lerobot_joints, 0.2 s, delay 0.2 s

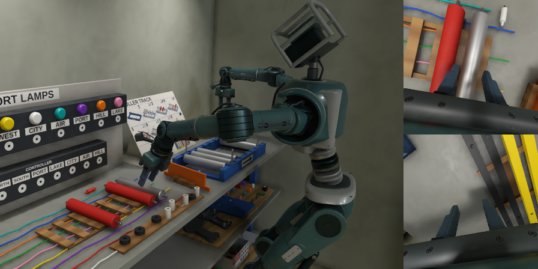R joints 107 54 -116 45 -75 89 -76, 528 -550 971, 0 0 -100, 90 -43 0, 44. L joints 110 71 -124 107 -102 50 31, 502 361 886, 43 -7 -90, -16 -99 0, 44. Torso joints 356. Base. Camera -70 1342 1365, 35 -90 -27, -93 -37 4
{"right_j1.pos": 107.2, "right_j2.pos": 54.4, "right_j3.pos": -115.9, "right_j4.pos": 45.2, "right_j5.pos": -74.8, "right_j6.pos": 89.0, "right_j7.pos": -76.2, "right_grip.pos": 40, "left_j1.pos": 109.8, "left_j2.pos": 71.4, "left_j3.pos": -124.3, "left_j4.pos": 106.9, "left_j5.pos": -101.7, "left_j6.pos": 50.4, "left_j7.pos": 30.6, "left_grip.pos": 40, "t1.pos": 355.6, "forward.pos": 0.0, "left.pos": 0.0, "turn_left.pos": 0.0}

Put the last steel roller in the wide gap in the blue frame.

{"right_j1.pos": 107.2, "right_j2.pos": 54.5, "right_j3.pos": -115.9, "right_j4.pos": 45.2, "right_j5.pos": -74.8, "right_j6.pos": 89.0, "right_j7.pos": -76.2, "right_grip.pos": 40, "left_j1.pos": 104.0, "left_j2.pos": 65.4, "left_j3.pos": -124.3, "left_j4.pos": 100.0, "left_j5.pos": -101.9, "left_j6.pos": 44.7, "left_j7.pos": 31.3, "left_grip.pos": 40, "t1.pos": 355.6, "forward.pos": 0.0, "left.pos": 0.0, "turn_left.pos": 0.0}
